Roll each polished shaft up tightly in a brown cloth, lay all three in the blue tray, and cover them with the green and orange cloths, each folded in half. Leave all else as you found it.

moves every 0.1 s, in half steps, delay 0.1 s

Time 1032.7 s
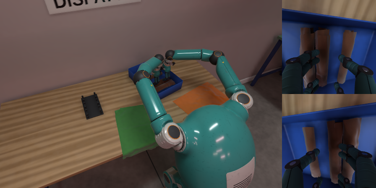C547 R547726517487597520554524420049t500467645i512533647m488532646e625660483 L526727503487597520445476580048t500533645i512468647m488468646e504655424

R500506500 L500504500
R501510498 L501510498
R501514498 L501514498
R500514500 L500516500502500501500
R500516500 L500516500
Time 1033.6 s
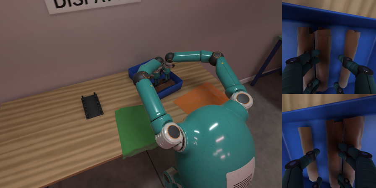C547 R547731517486597521554525420049t500467645i512533647m488532646e625663483 L526732503486597520445476580048t500533645i512468647m488468646e504657425

R496500505 L498500506502500501500
R496498505502500501500 L498498506i500501500
R496498507 L496498507
R495496509502500501500 L493498508502500501500
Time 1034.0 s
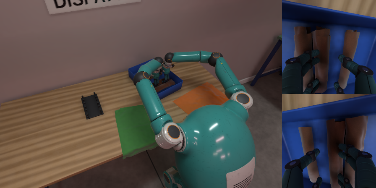C547 R546732518486597521554525420049t500467645i512533647m488532646e624664483 L525732504486597521445475580048t500533645i512467647m488468646e505658425

R493496508 L493498508
R492496509502500501500 L494496510502500501500
R494496510 L494496510
R492498512502500501500 L492498512502500501500
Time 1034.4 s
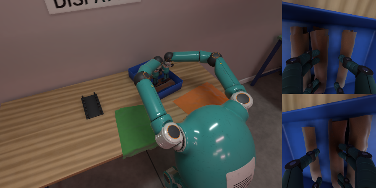C547 R545731520485597522554526420049t500467645i512533647m488532646e623664483 L524732506485597522446474580048t500533645i512468647m488468646e505658426

R492498512504500501500e491498498 L492498512
R492498512e493496496 L492498512504500501500
R492496512502500501500e491500498 L492500512
R492498512502500501500e490504499 L489500512
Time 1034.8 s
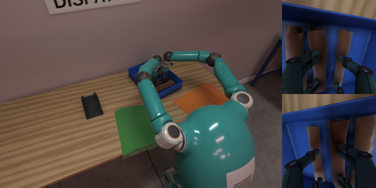C547 R543730523485596524554528420049t500467645i512533647m488532646e621664483 L523731508485596523446472579048t500533645i512468646m488468646e506659426

R492500512e489502498 L492500512502500501500
R492500512502500501500 L492502512i500499500
R492498512 L492502512503500503500i500498500
R492500512502500501500 L494502510i500498501
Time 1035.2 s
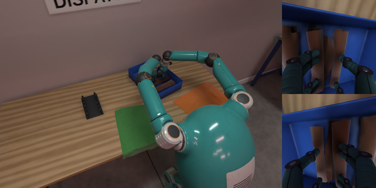C547 R541730525484596524553529421049t500467645i512533647m488532646e619665482 L521731511484596524446471579047t500533645i512469646m488468646e507661427

R494502510 L494502510
R494502510502500501500 L494504510i500498501m500499501
R495504509m500500501 L495504509502500501500i500497501
R495504506503500500500m500501501 L496504507
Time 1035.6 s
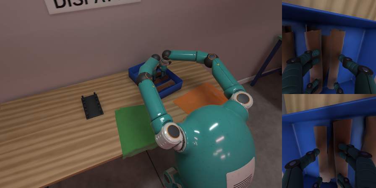C547 R540729527483595525553530421049t500467645i512533647m488532646e617665482 L519731513483595525446470579047t500533645i512469647m488469646e508662428

R495504506 L496504505
L497504503
R500506503
Rm500503501 Li500496500m500498501
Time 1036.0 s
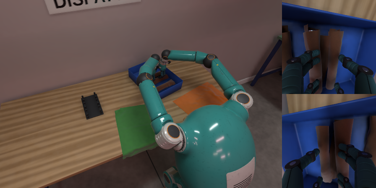C547 R539729528483595526553531421048t500467645i512533647m488531646e616666482 L518731514483595526446469579047t500533645i512469647m488469646e509663428

hold
Lm500497501
Rm500504502
hold
Rm500505502 Lm500496500
hold
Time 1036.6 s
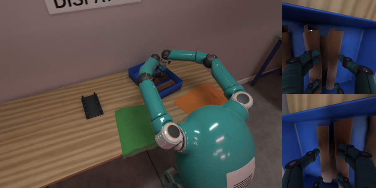C547 R539729528483595526553531421048t500467645i512533647m488531647e616666482 L518731514483595526446469579047t500533645i512468646m488469647e509663428

hold
Rm500506501
Li500497501
Lm500496501
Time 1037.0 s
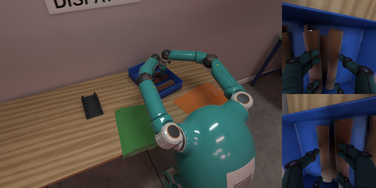C547 R539729528483595526553531421048t500467645i512533647m488531647e616666482 L518731514483595526446469579048t500533645i512468646m488468646e509663428

hold
hold
hold
Rm500505501
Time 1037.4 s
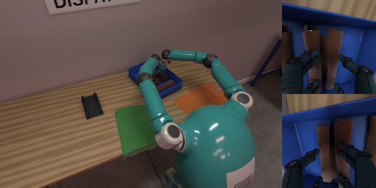C547 R539729528483595526553531421049t500467645i512533647m488533646e616666482 L518731514483595526446469579049t500533645i512467647m488468647e509663428

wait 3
Li500498500
Rm500505500
Li500499500m500497500
hold
Rm500505501 Li500499501
hold
R500504500 L500500500
R497496500502498501500 L498494499m500498501
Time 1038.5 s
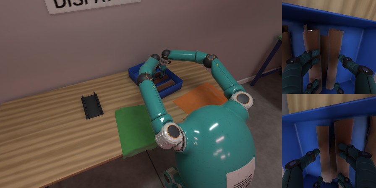C547 R539729528483595526553531421049t500467645i512533647m488533646e616666482 L519731514483595526446469579048t500533645i512468647m488467646e509663428

R496490499 L497488497502498501500i500499500
R494488498500496500500m500502501 L495484496502496501500i500500499m500501500
R495488493m500497500 L497486492i500501499
R495494488m500496500 L496492486m500502499
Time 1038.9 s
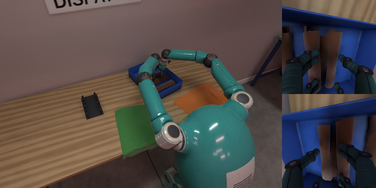C547 R538727528482595526554531422051t500467645i512533647m488537647e616665482 L518729514482595526445468578050t500533645i512467647m488465647e508661427

R497498482m500496499 L496498480498500499500m500502500
R500500476 L498500475
R501502472498500499500 L501502472498500499500e483476485
R503506473 L501506474e483482485
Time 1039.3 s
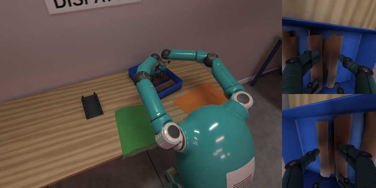C547 R538726524482595526555531422049t500467645i512533647m488533647e617663482 L517728509482595525445469578048t500533645i512468646m488468647e503656424

R503510476498500499500 L501510477498500499500e485490490
R502516480498500499500 L503516479
R502518486 L502516486
R501518493 L498518493
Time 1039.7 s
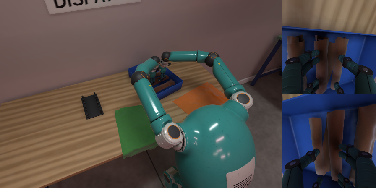C547 R538729519483595525555530422049t500467645i512533647m488533646e619663482 L518730504483595525445470578048t500533645i512468646m488468647e501655422

R497516500 L497516500
R495514506 L495514506
R493510508 L495510509
R495502506 L496502507
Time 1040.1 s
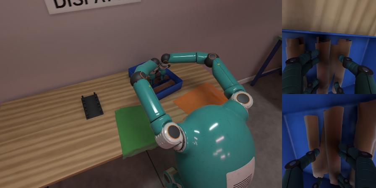C547 R538732519483595525555530422049t500467645i512533647m488533646e618665482 L517733504483595524445470578048t500533645i512468646m488468647e500656423

R496498505 L498498506
R495496506 L495496506
R495498506 L495498506
R495496509 L495498509
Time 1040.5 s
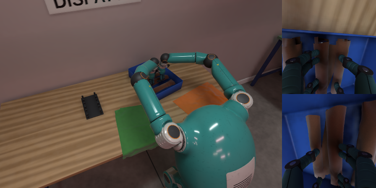C547 R536732520483595524555530422049t500467645i512533647m488533646e616666482 L516732505483595524445470578048t500533645i512468646m488468647e501657423

R494496510502500501500 L494496510
R494496510e490496496 L494496510502500501500
R492496512 L492496509
R491494511502500501500 L491496511502500501500
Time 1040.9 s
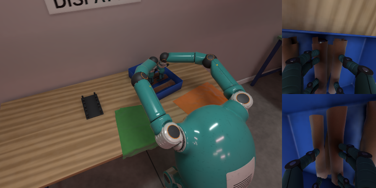C547 R535731522482595525555531422049t500467645i512533647m488533646e614665481 L515732508483595525445470578048t500533645i512468646m488468647e502658424

R491498511 L492498512
R492498512 L491498513502500501500
R491498513502500501500 L491498513
R491498513 L491500513
